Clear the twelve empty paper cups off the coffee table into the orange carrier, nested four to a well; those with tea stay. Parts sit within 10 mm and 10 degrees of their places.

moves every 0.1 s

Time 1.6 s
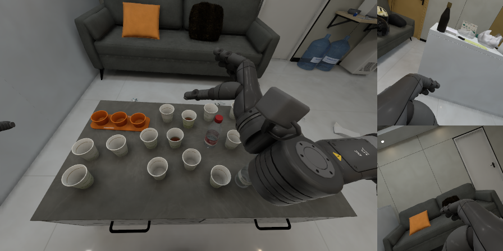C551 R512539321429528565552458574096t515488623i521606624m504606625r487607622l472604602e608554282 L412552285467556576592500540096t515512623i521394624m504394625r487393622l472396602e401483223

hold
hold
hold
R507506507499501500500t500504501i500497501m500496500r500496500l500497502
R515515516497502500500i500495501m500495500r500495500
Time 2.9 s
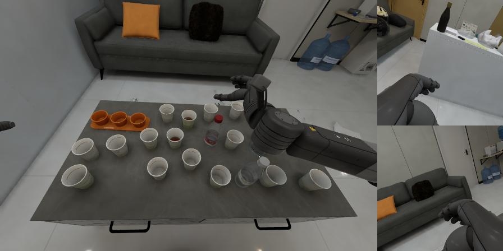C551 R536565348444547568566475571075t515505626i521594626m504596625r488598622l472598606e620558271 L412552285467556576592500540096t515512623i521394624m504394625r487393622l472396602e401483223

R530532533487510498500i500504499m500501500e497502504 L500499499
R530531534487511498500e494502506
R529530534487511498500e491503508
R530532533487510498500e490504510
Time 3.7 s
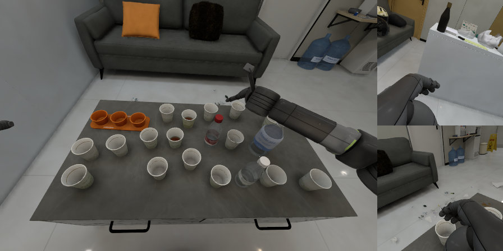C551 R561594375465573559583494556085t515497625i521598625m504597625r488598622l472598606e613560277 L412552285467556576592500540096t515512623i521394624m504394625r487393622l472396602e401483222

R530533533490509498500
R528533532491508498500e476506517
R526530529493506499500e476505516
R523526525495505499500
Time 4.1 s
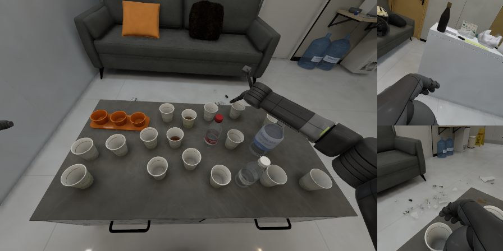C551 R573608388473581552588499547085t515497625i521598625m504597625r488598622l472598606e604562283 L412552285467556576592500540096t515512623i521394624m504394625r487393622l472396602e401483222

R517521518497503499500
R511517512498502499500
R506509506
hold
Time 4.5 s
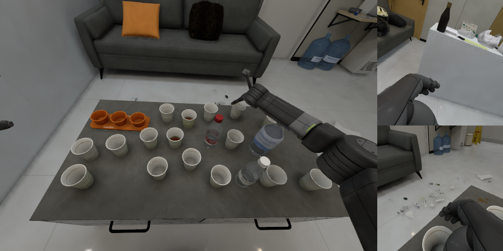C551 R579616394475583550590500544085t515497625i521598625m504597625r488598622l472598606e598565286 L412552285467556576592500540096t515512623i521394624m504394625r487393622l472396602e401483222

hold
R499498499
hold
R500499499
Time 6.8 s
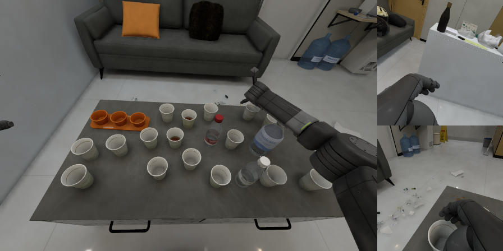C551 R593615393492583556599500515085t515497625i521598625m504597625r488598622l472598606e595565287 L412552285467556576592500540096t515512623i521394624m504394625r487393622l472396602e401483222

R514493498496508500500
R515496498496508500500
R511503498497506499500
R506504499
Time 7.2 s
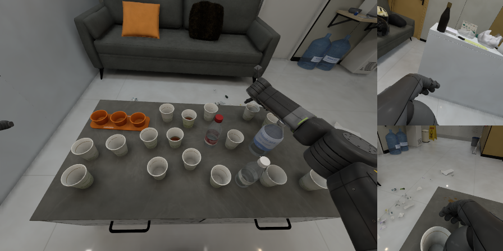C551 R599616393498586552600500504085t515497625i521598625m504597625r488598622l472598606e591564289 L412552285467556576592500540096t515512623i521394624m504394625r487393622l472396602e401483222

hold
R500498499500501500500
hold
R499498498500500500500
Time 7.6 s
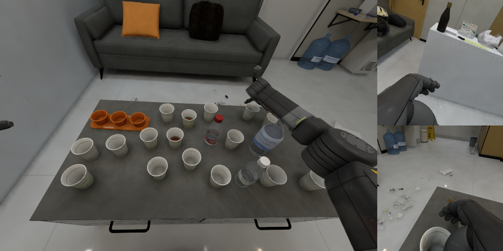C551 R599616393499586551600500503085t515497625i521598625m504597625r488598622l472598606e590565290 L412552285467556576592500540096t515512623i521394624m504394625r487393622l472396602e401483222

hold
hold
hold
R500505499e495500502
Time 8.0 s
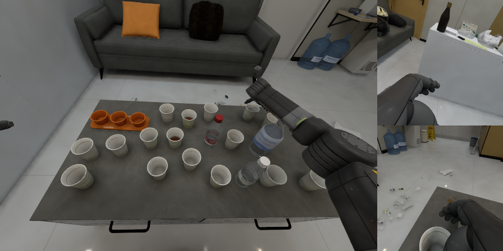C551 R599616393499586551600500504085t515497625i521598625m504597625r488598622l472598606e591565290 L412552285467556576592500540096t515512623i521394624m504394625r487393622l472396602e401483222

R500512500
R500519500
R500521499500499501500t500501500i500497500m500497500r500497500l500501500
R500519498t500507500i500491500m500492500r500492500l501496502
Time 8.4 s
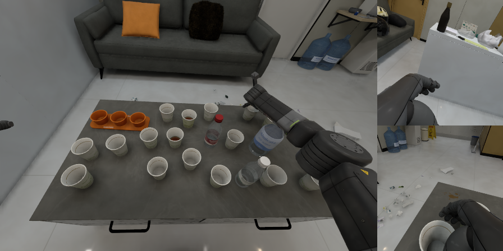C551 R599623393498586551600500504085t515497625i521597625m504597625r488597622l472599605e588567290 L412552285467556576592500540096t515512623i521394624m504394625r487393622l472396602e401483222

R500514498500500500500t500510500i500488500m500488500r500488500l501492503
R499507498t500510500i500489500m500489500r500488500l501489503
Rt500508499i500495500m500495500r500495500l500491502
Rt500502500i500497500m500497500r500497500
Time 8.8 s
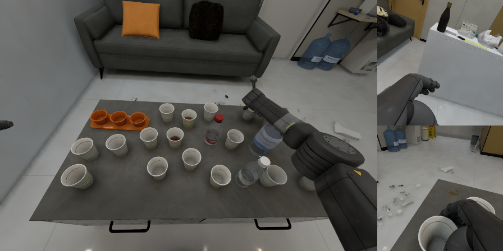C551 R599627393498586551600500504062t515508624i521584625m504585625r488584622l473586609e586569290 L412552285467556576592500540096t515512623i521394624m504394625r487393622l472396602e401483222

Rm500499500r500495500l500494500
Rt500499500
Rt500502500i500498500m500498500r500495500l500496500
R500498499t500503500
hold
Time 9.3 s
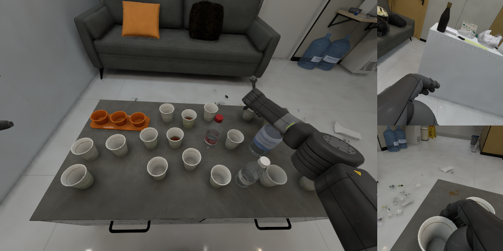C551 R599627393498586551600500504062t515506625i521583625m504584625r488579622l473580609e586569290 L412552285467556576592500540096t515512623i521394624m504394625r487393622l472396602e401483222

Rr500499500l500499500
R500493499t500503500i500498500
R500483499
R500470499
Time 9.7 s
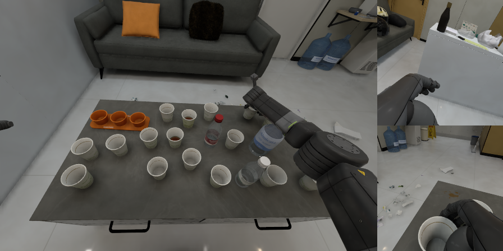C551 R599625393498586551600500504061t515507625i521583625m504583625r488578622l473579609e587568290 L412552285467556576592500540096t515512623i521394624m504394625r487393622l472396602e401483222

R500459498
R500453498e511479500
R500452499e509478501
R499457499e505481502
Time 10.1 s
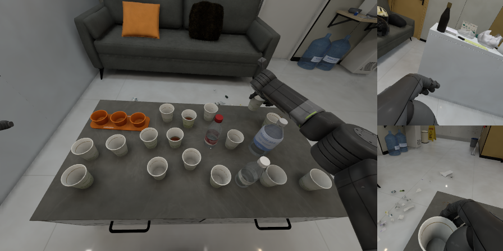C551 R599605393498586551600500504060t515507625i521583625m504583625r488577622l473579609e593560290 L412552285467556576592500540096t515512623i521394624m504394625r487393622l472396602e401483222

R500465499e502486501
R500474499
R500486499t500503500i500498500m500498500r500499500l500499500
hold
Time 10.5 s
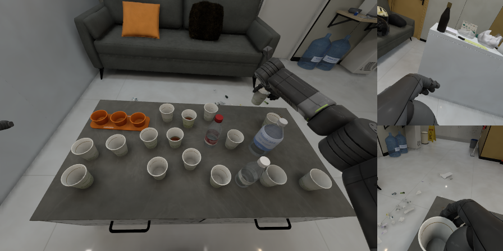C551 R599597393498586551600500504060t515508625i521582625m504583626r488577622l473579609e594556290 L412552285467556576592500540096t515512623i521394624m504394625r487393622l472396602e401483222

hold
hold
B500500501
B499504507
B497512519
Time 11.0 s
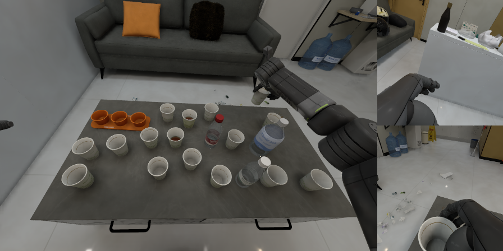C551 R599597393498586551600500504059t515508625i521582625m504582626r488577622l473579609e593556290 L412552285467556576592500540096t515512623i521394624m504394625r487393622l472396602e400483221

R498497498 B496520533
B494528546
B492534556
B490539565
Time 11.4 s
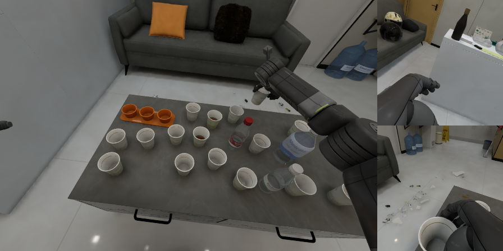C551 R599597393498586551600500504059t515508625i521582625m504582626r488577622l473579609e589555291 L411552285467556576591500540096t515512623i521394624m504394625r487393622l472396602e397483218

B489541569
B488542571
Rt499504500i500498500m500498500r500499500l500499500 B488542572
B489540569
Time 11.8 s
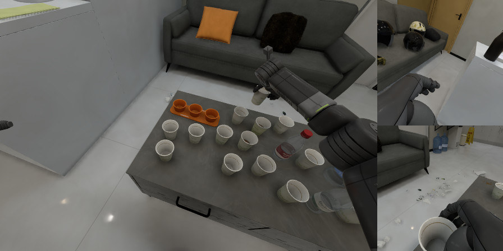C551 R599597393498586551600500504059t515508625i521582625m504582626r488576622l473578609e595555289 L412552285467556576592500540096t515512623i521394624m504394625r487393622l472396602e401483222

B491538564
B492533555
B493527545
B495519533
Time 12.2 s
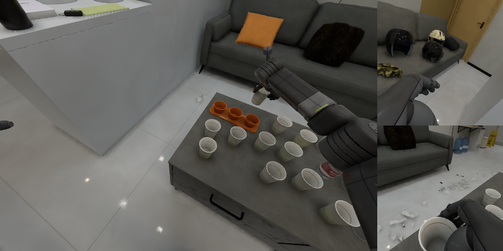C551 R599597393498586551600500504058t515508624i521581625m504582626r488576622l473578609e595556290 L412552285467556576592500540096t515512623i521394624m504394625r487393622l472396602e402483222

B498511519
B500504507
hold
hold
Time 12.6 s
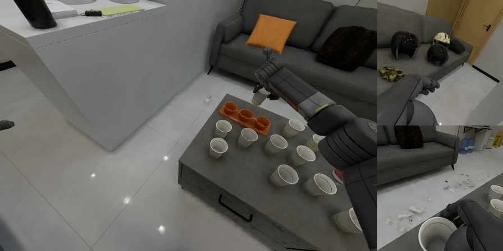C551 R599598393498586551600500504058t515509624i521581625m504582626r488576622l473578609e594556290 L412552285467556576592500540096t515512623i521394624m504394625r487393622l472396602e401483222

Rt501503500i500498500m500498499
hold
hold
hold
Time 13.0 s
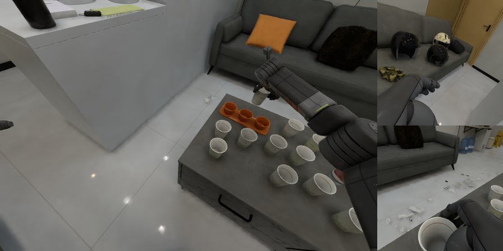C551 R599597393498586551600500504057t515509625i521581626m504581625r488576622l473578609e594556290 L412552285467556576592500540096t515512623i521394624m504394625r487393622l472396602e401483222

R491502502500496500500
R482505505500491500500
R477507506500487500500t500502500
R476507507501484500500i500499500m500499500
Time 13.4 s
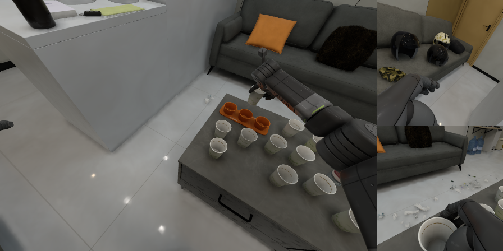C551 R593599395492586551599500514057t515509625i521581626m504581625r488576622l473578609e594557290 L412552285467556576592500540096t515512623i521394624m504394625r487393622l472396602e401483222

R476508507501483500500
R477508507500482500500
R477508507500482500500
R477509507500482500500
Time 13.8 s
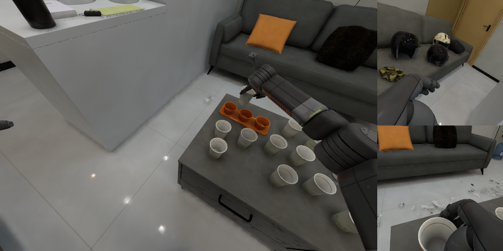C551 R584603398482586548593500536057t515509625i521581626m504581625r488576622l473578609e594559289 L412552285467556576592500540096t515512623i521394624m504394625r487393622l472396602e401483222

R478511507500484500500
R479511507501487500500
R482512505501490500500
R487512503500493500500
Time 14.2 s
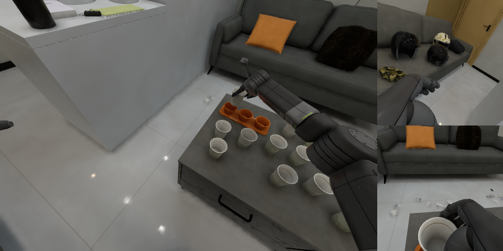C551 R574609401472586543583500556057t515509625i521581626m504581625r488576622l473578609e591562290 L412552285467556576592500540096t515512623i521394624m504394625r487393622l472396602e401483222

R492507501
hold
R500498499
hold
hold
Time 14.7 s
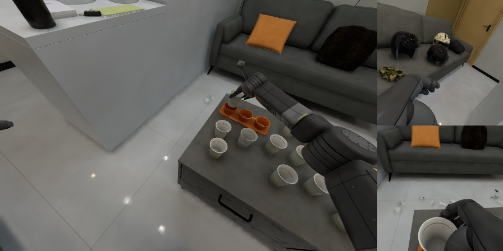C551 R572611401470586542581500558057t515509625i521581626m504581625r488576622l473578609e590563290 L412552285467556576592500540096t515512623i521394624m504394625r487393622l472396602e401483222

R500504500
R499510501e492502503
R499516501e490505503
R499517500e489507502
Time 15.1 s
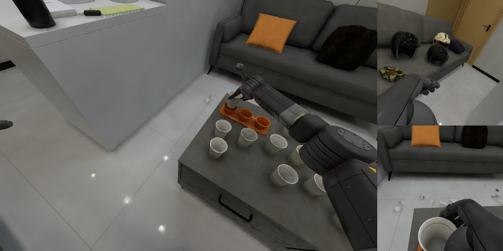C551 R572615402470586542581500558057t515509625i521581626m504581625r488576622l473578609e588564291 L412551285467556576592500540096t515512623i521394624m504394625r487393622l472396602e401483222

R500518499
R500518499
R500515499
R500511499t500501500
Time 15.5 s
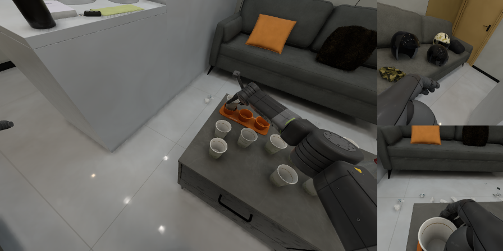C551 R572622402470586542581500558057t515509625i521581626m504581625r488576622l473578609e584568291 L412552285467556576592500540096t515512623i521394624m504394625r487393622l472396602e401483222

R501506498i500499500m500499500
R499502498t500499500i500501500m500501500r500501500l500501500
Rt500499500i500502500m500502500r500502500l500502500
Rt500498500i500503500m500503500r500503500l500503500
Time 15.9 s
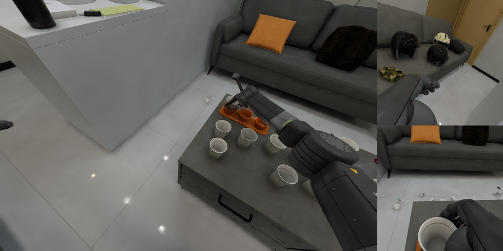C551 R572625402470586542581500558059t515508624i521581626m504582625r488576622l473578609e584568291 L412552285467556576592500540096t515512623i521394624m504394625r487393622l472396602e401483222

Rt500497500i500503500m500503500r500503500l500503500
Rt500494500i500507500m500506500r500507500l500507500
Rt500493500i500510500m500509500r500515500l500514498
Rt500495500
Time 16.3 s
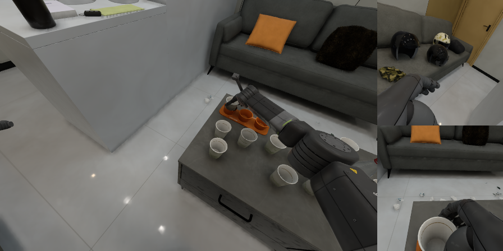C551 R572625402470586542581500558069t515503625i521588626m504587625r488582622l472585609e584569291 L412552285467556576592500540096t515512623i521394624m504394625r487393622l472396602e401483222

Rt500498500
R500497499
R500490499
R500481497
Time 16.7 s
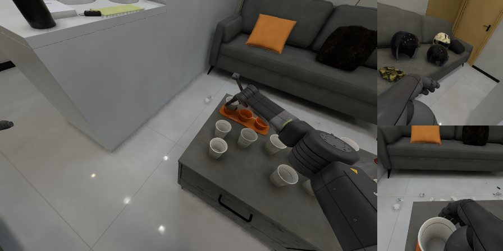C551 R572624402470586542581500558078t515500625i521594626m504593625r488593622l472595607e584568291 L412552285467556576592500540096t515512623i521394624m504394625r487393622l472396602e401483222

R502474486501501501500
R504474473500503501500t500497500i500503500m500504500r500504500l500503499
R507480457500506500500t500496500i500504500l500504498e546493479
R507488446500508500500e545495475
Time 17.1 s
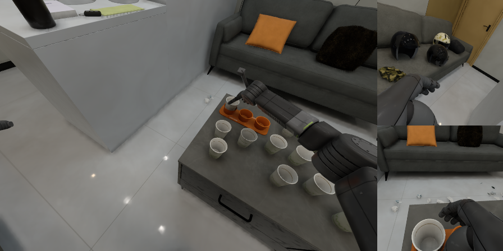C551 R574614393472585544584500554084t515497625i521596626m504596625r488596622l473596607e598565286 L412552285467556576592500540096t515512623i521394624m504394625r487393622l472396602e401483222

R508494440500510500500e542497472
R508496439500511500500m500501500r500501500e535499473
R508498439499511500500e529499475
R508500440499511501500e526499476
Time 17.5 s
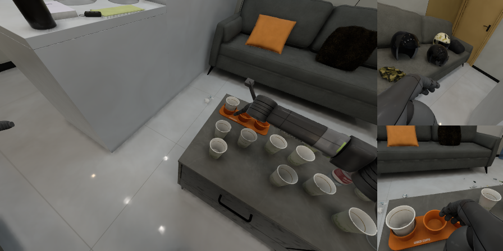C551 R577613369479585548591499541086t515496625i521598626m504597625r488598622l473596606e614564274 L412552285467556576592500540096t515512623i521394624m504394625r487393622l472396602e401483222

R507501446499509501500e521499478
R506504452499507500500e517500481
R505505463500505500500
R503508473499503500500
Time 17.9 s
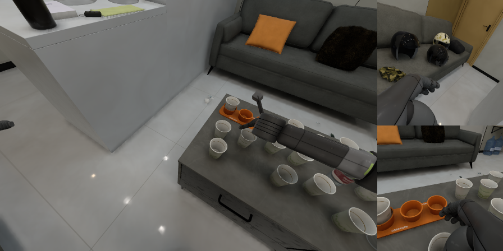C551 R580614350484585550595500531086t515496625i521598626m504597625r488598622l473596606e622563266 L412552285467556576592500540096t515512623i521394624m504394625r487393622l472396602e401483222

R502505486
hold
R500499499
hold
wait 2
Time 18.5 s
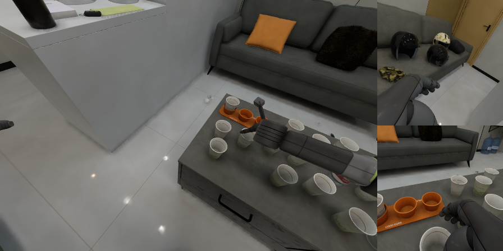C551 R581616346484586549595500530086t515496625i521598626m504597625r488598622l473596606e623564264 L412552285467556576592500540096t515512623i521394624m504394625r487393622l472396602e401483222

R500505499
R499513499501501499500
R499520499
R500521500t500502500i500498500m500497500r500498500l500497501
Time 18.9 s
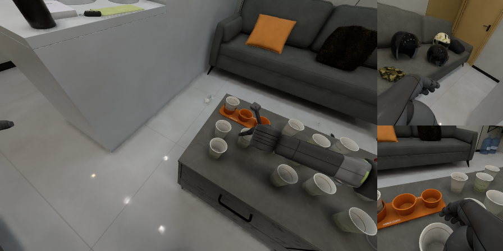C551 R581622347485585550596499530086t515496625i521598626m504597625r488598622l473596607e622566265 L412552285467556576592500540096t515512623i521394624m504394625r487393622l472396602e401483222

R500519499t500508500i500492500m500491500r500492500l500492503
R500514499t500511500i500489500m500488500r500489500l499492502
R500507499t500511500i500489500m500489500r500489500l499495501
Rt500504500i500496500m500495500r500496500l499499499
